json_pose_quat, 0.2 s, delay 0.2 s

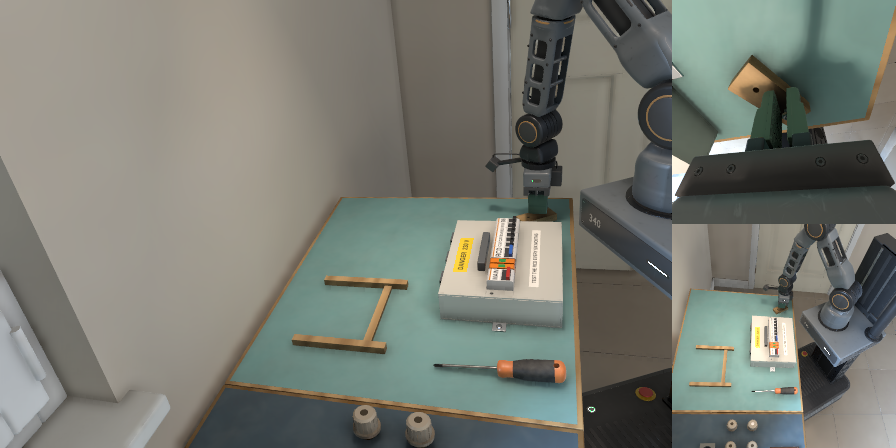R 177 -263 32, 0 0 -100, -55 -84 0, 10. Base. Camera 755 797 703, -10 -87 -49, -97 20 -16
{"arm": {"position": [0.177, -0.263, 0.032], "rotation": [0.001, -0.959, 0.285, 0.001], "gripper": 0.010}, "base": [0.000, 0.000, 0.000]}

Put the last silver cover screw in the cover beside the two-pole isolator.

{"arm": {"position": [0.177, -0.263, 0.050], "rotation": [0.001, -0.958, 0.285, 0.000], "gripper": 0.007}}
